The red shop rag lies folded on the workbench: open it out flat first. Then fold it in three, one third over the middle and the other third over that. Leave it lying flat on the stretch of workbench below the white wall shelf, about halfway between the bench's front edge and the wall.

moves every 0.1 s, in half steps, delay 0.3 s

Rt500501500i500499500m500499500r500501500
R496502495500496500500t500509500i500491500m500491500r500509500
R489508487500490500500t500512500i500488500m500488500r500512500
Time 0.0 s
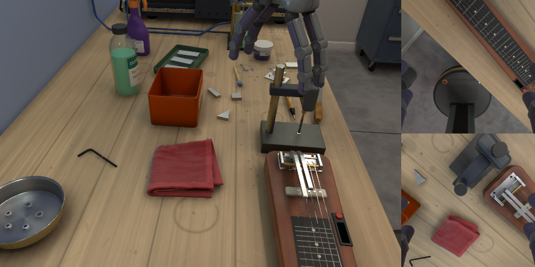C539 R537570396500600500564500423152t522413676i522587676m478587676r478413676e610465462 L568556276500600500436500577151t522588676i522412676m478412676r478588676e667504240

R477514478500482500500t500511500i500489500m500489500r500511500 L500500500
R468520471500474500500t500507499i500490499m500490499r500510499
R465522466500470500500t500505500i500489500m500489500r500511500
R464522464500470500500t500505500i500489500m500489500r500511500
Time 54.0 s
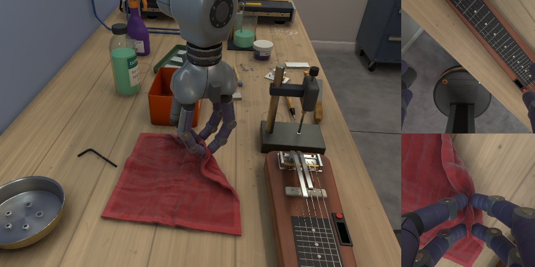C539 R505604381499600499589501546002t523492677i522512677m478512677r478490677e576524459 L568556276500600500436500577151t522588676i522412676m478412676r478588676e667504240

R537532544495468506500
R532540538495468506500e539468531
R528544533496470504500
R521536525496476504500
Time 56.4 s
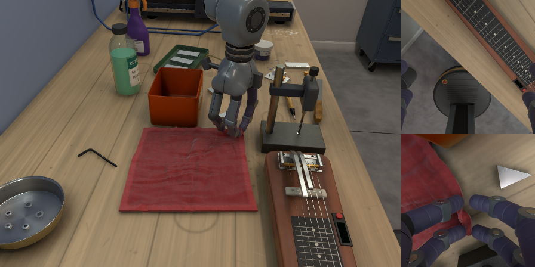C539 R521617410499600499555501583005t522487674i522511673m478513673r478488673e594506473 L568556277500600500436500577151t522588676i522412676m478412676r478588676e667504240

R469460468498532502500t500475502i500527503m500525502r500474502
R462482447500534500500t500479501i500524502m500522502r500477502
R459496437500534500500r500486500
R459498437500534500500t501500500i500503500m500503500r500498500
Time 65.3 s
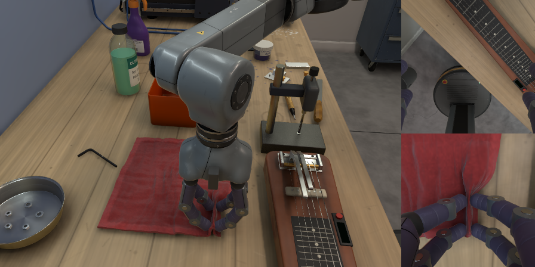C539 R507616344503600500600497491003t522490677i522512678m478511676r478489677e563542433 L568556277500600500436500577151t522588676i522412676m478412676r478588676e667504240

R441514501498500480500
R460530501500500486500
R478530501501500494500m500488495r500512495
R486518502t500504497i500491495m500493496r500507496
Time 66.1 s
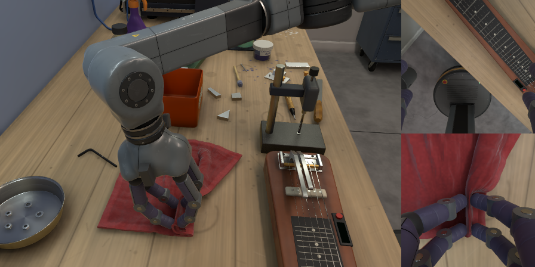C539 R491617345521598499597479492004t522489676i522512677m478512676r478488676e558544413 L568556277500600500436500577151t522588676i522412676m478412676r478588676e667504240

Rt500498500m500503500r500497500
Ri500501500
hold
R500498500t500496500i500504500m500505500r500496500
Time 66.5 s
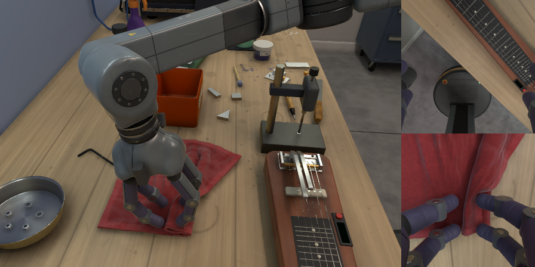C539 R489617345521598499597479492023t522479676i522521676m478521676r478479676e558543412 L568556276500600500436500577151t522588676i522412676m478412676r478588676e667504240

R494484503499502506500t500493500i500507500m500507500r500493500
R493468509499502512500
R515460532500508514500
R540462553501516512500
R557472569501520510500
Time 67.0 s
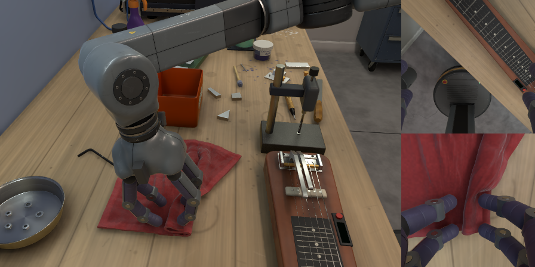C539 R488615345519598499598481491030t522475676i522524676m478524676r478476676e558543413 L568556276500600500436500577151t522588676i522412676m478412676r478588676e667504240

R566484576501522506500
R567498580502520504500
R563508582501518506500
R558514577501516506500
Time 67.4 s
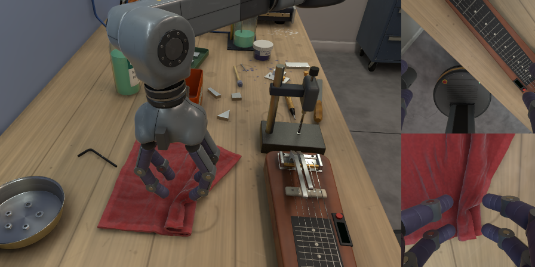C539 R497608358507600498597493479037t522472676i522528676m478527676r478472676e565537440 L568556277500600500436500577151t522588676i522412676m478412676r478588676e667504240

R551520568502514504500
R535530548502510502500
R519538526
R507540511500502500500
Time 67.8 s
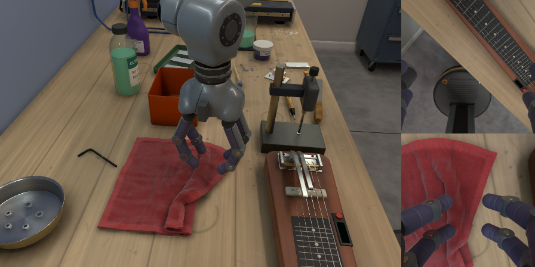C539 R509609373501600499594498467037t522472676i522528676m478528676r478472676e574528456 L568556276500600500436500576151t522588676i522412676m478412676r478588676e667504240

R502536502
R502522500
hold
hold
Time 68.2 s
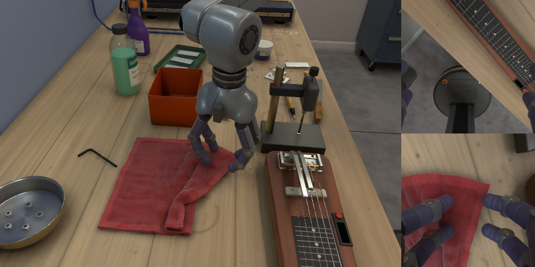C539 R514618381500600500593500462037t522472676i522528676m478528676r478472676e578524461 L568556276500600500436500577151t522588676i522412676m478412676r478588676e667504240

hold
R496500502500500498500t500504500i500496500m500497500r500504500
R491500505502498498500t500505500m500496500r500505500
R489500505t500505500i500496500r500505500
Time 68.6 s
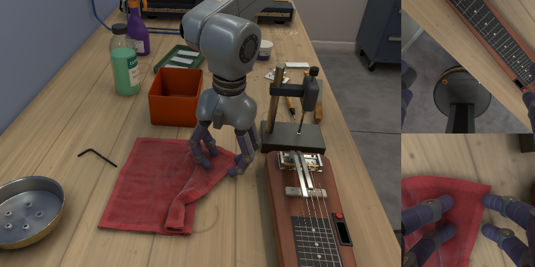C539 R514619381500600499593500462036t522472676i522528676m478528676r478472676e578524461 L568556277500600500436500577151t522588676i522412676m478412676r478588676e667504240

R492500503t500505500i500496500m500496500r500505500
R492500503t500505500i500496500m500496500r500504500
R492500503t500505500i500496500m500496500r500504500
R492500503t500504500i500496500m500496500r500504500
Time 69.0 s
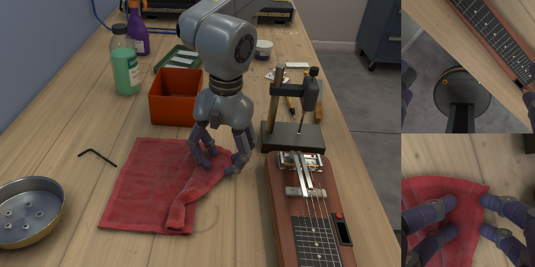C539 R512619381500600500593500463027t522478676i522524676m478524676r478478676e577525460 L568556277500600500436500577151t522588676i522412676m478412676r478588676e667504240

R494500503t500504500i500496500m500496500r500504500
R496500502t500504500i500496500m500496500r500504500
Rt500504500i500496500m500496500r500504500
Rt500504500i500496500m500496500
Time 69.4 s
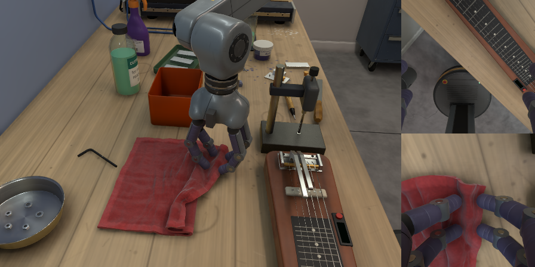C539 R511619382501600500593500463017t522484676i522520676m478520676r478483675e577526460 L568556277500600500436500577151t522588676i522412676m478412676r478588676e667504240

Rt500504500i500496500m500496500r500504500
Rt500504500i500495500m500496500
R498494502t500505500i500495500m500496500r500504500
R491476507498496498500t500505500i500494500m500495500r500504500
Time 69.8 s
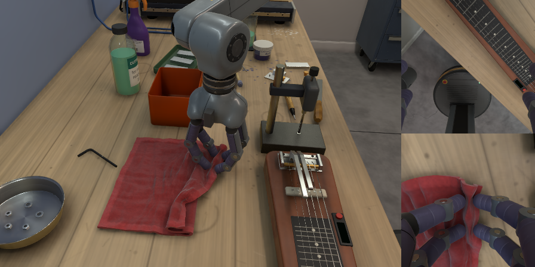C539 R510619382500600500593500463008t522489676i522515676m478515676r478487675e577526460 L568556277500600500436500577151t522588676i522412676m478412676r478588676e667504240

R480462514495490491500t500506499i500493499m500495500r500505500
R466458520494480485500t500502499i500497499m500494500r500506500
R457470527496474483500m500493499r500507499
R452494531496472481500m500491498r500508498
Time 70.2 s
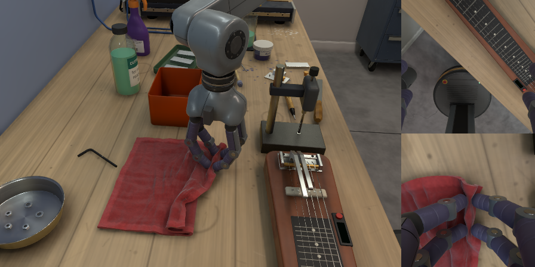C539 R509616383502600499594498465004t522491677i522514678m478512677r478490676e577525460 L568556276500600500436500577151t522588676i522412676m478412676r478588676e667504240

R457516525496476483500t500506498i500492497m500492497r500507497
R472534517499482488500t500509496i500487495m500488494r500512494
R483532510501488494500
R485514504t500501498i500494497m500495496r500504497
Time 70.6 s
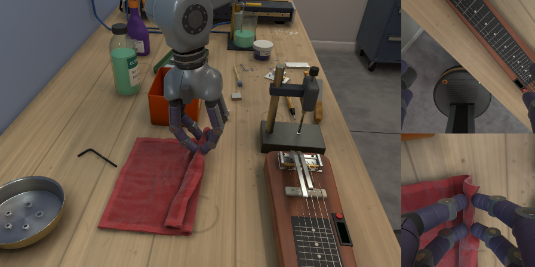C539 R500612389516599497597484484004t522491677i522514677m478512678r478490678e572531453 L568556277500600500436500577151t522588676i522412676m478412676r478588676e667504240

R486500502t500492499i500502498m500504498r500493498
R490498503t500488500i500507499m500508499r500489499
R492500501t500489500i500508500m500509500r500488500
Rt500494500i500506500r500493500
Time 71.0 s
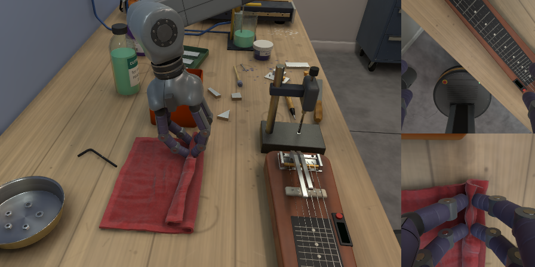C539 R495617391521598498597479491004t522491676i522513677m478512677r478490677e570535449 L568556277500600500436500577151t522588676i522412676m478412676r478588676e667504240

Ri500502500m500503500
hold
Rt500501500
hold
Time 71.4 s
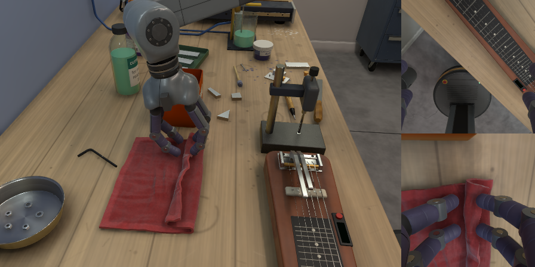C539 R494617391521598498597479491023t522479676i522521676m478521676r478479676e569535448 L568556277500600500436500577151t522588676i522412676m478412676r478588676e667504240

Rm500499500
hold
R498496500t500499500i500501500m500501500
R482488502500500502500m500501500
R463478504501500508500t500495500i500505500m500505500r500495501
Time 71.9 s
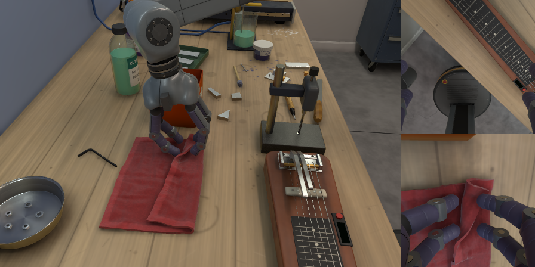C539 R494617391520598498597480491022t522480676i522521676m478521676r478479675e569535448 L568556277500600500436500577151t522588676i522412676m478412676r478588676e667504240

R443466506502500518500t500492500i500508500m500508500r500492501
R429462508503500525500r500493500
R422480511502500522500i500504500
R426506512502500516500
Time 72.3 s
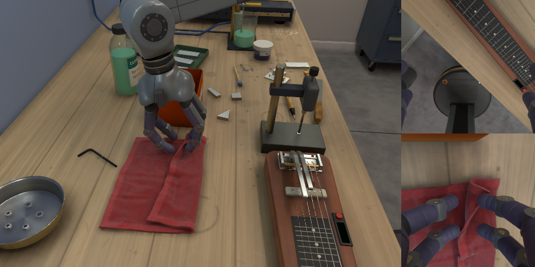C539 R489614392518598498598482491026t522478676i522522676m478522676r478478676e568535447 L568556277500600500436500577151t522588676i522412676m478412676r478588676e667504240

R447528508503500510500r500499500
R472540503
R490542503
R500534502
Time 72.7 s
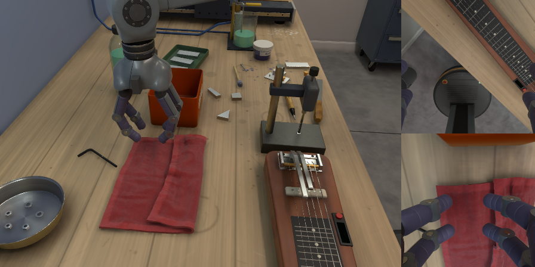C539 R471611395502600500600498491039t522471676i522529676m478529676r478471676e565536440 L568556277500600500436500577151t522588676i522412676m478412676r478588676e667504240

R502518500500500502500
hold
hold
R500500500
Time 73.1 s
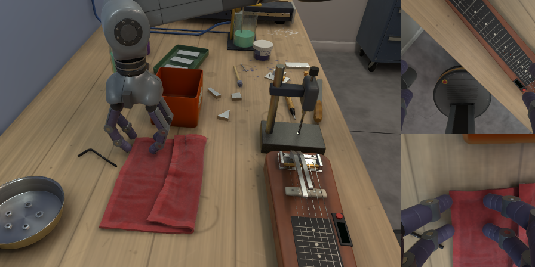C539 R469619395501600500600499491039t522471676i522529676m478529676r478471676e564539438 L568556277500600500436500577151t522588676i522412676m478412676r478588676e667504240

Rt500505500i500495500m500495500r500504500
R504500500500500502500
R506500499t500505500i500495500m500494500r500505500
R508500499t500505500i500495500m500494500r500505500
R510502499t500505500i500495500m500494500
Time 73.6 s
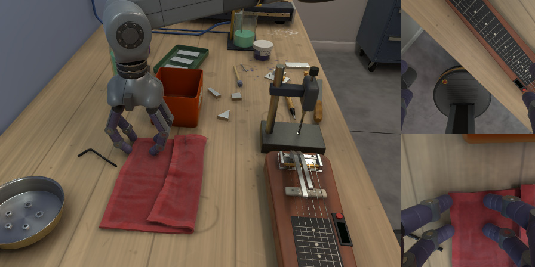C539 R469619395501600500600499491037t522472676i522528676m478528676r478472676e564539438 L568556277500600500436500577151t522588676i522412676m478412676r478588676e667504240

R510502499t500505500i500495500m500494500r500505500
R508500499t500505500i500495500m500495500r500505500
R508500499t500505500i500496500m500495500r500505500
R510500499t500505500i500496500m500495500r500505500
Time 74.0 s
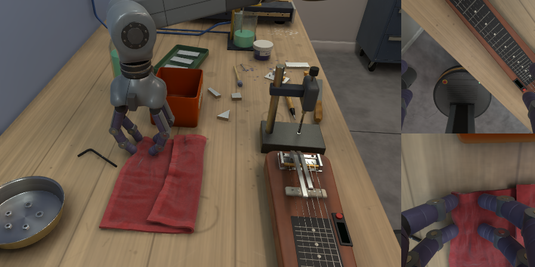C539 R471619395500600500600500491021t522480676i522520676m478520676r478478676e566538441 L568556277500600500436500577151t522588676i522412676m478412676r478588676e667504240

R510500499t500505500i500496500m500495500r500505500
R508500499t500505500i500496500m500495500r500505500
Rt500505500i500496500m500495500r500505500
R502500500t500506500i500496500m500495500r500505500
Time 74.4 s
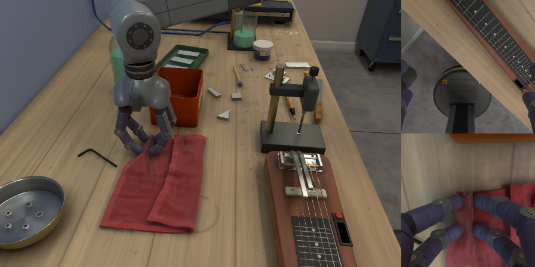C539 R472619395500600500600500491010t522486676i522515675m478514676r478483676e566538442 L568556277500600500436500577151t522588676i522412676m478412676r478588676e667504240

Rt500506500i500495500m500495500r500506500
Rt500503499i500494500m500494500r500507499
R502498500i500498499m500493499r500509498
R506486501500500502500t500507497i500494497m500494497r500508497
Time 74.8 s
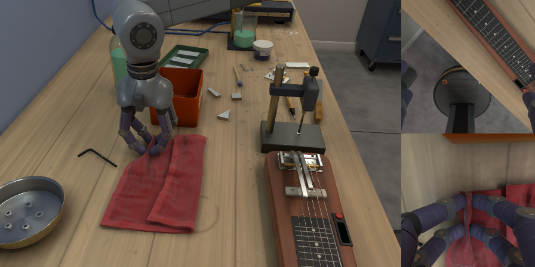C539 R473619394500600500600500491005t522490677i522513676m478510676r478486677e567537443 L568556277500600500436500577151t522588676i522412676m478412676r478588676e667504240

R514472500500500504500t500511495i500490495m500489494r500513494
R526456499501500508500t500512496i500487495m500488494r500514494
R540452499501500512500t500511496r500514494
R555462498500500514500
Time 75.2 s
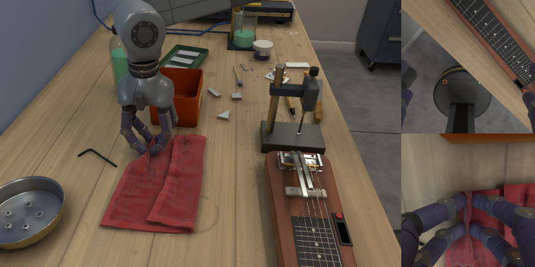C539 R474617395499600500600501491004t522490677i522513677m478509678r478487678e568535446 L568556277500600500436500577151t522588676i522412676m478412676r478588676e667504240

R561482499500500516500
R557512498500500514500
R547534497501500512500
R528538497501500508500
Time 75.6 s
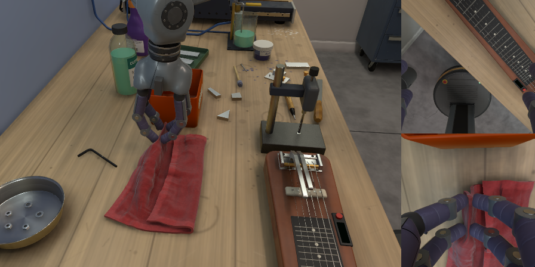C539 R484608394488599501599512491003t522491677i522513677m478509677r478487678e576525459 L568556277500600500436500577151t522588676i522412676m478412676r478588676e667504240

R516528500500500504500i500488495r500513494
R514514500t500504497i500493497m500494497r500508496
R516502500t500495498i500502498m500505498r500498497
R514496500t500489498i500507499m500511499r500493498
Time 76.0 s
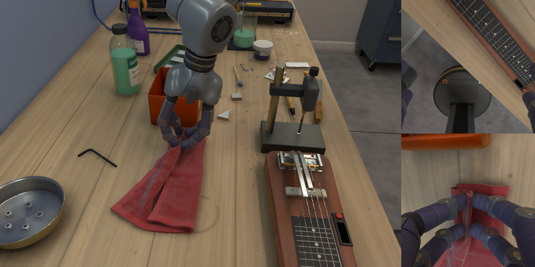C539 R492615394479598502597521491003t522491678i522513677m478509677r478487678e580521463 L568556277500600500436500577151t522588676i522412676m478412676r478588676e667504240

R510498499t500489499i500509500m500512500r500492499
Rt500493500
Rt500498500i500503500m500503500
Rr500499500
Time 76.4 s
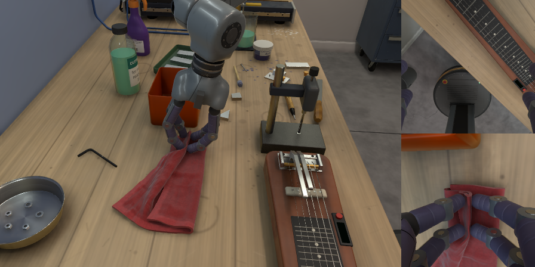C539 R495615394479598501597521491014t522483676i522517675m478516675r478483675e581519464 L568556277500600500436500577151t522588676i522412676m478412676r478588676e667504240

hold
Rt500497500i500503500m500503500r500497500
R506486497500500496500t500494500i500506500m500506500r500494500
R509472495501500490500
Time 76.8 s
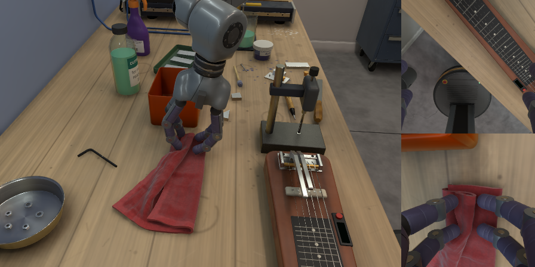C539 R495616394479598501597521491023t522479676i522521675m478521676r478479676e581519464 L568556277500600500436500577151t522588676i522412676m478412676r478588676e667504240

R496466479500506486500m500504500
R478466459498512486500
R458474445499516490500
R443484433501518494500e448556428
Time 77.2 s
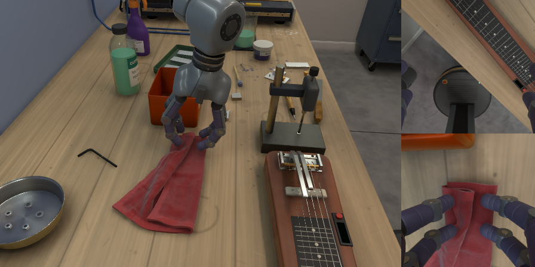C539 R496611391485599501598515489034t522473676i522527676m478526676r478473676e579521463 L568556277500600500436500577151t522588676i522412676m478412676r478588676e667504240

R440494427501518494500e445550413
R440500425498518496500
R444508423498516496500
R446510423499514494500
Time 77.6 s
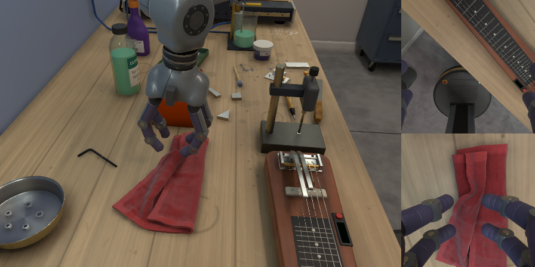C539 R487607380492600502597508478035t522473676i522527676m478527676r478473676e571530452 L568556277500600500436500577151t522588676i522412676m478412676r478588676e667503240

R452516430498512496500
R458522441498512496500
R472528461
R486536480500504502500
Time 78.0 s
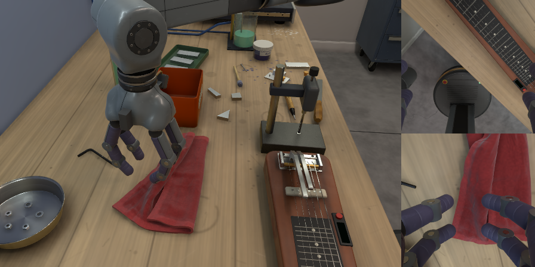C539 R475608363499600501594501467035t522473676i522527676m478527676r478473676e561539430 L568556277500600500436500577151t522588676i522412676m478412676r478588676e667504240

R493538493
R498534498
R500522502
R500508500
